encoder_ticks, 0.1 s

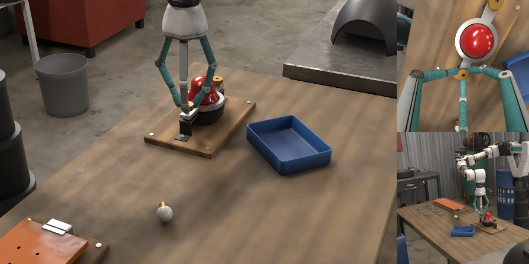R joints 77 19 -93 85 -102 82 -102, 493 42 82, 0 0 -100, 98 -17 0, 19, tips 0 -16 198, 15 8 199, -13 8 198. Torso joints 473. Camera 892 -820 577, -34 79 -51, 92 39 -1
2928,2259,995,3015,888,2986,883,19,0,-16,198,15,8,199,-13,8,198,473

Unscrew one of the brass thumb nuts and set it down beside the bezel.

2932,2260,997,3018,892,2990,875,4,0,-1,194,-6,-5,190,7,0,191,473
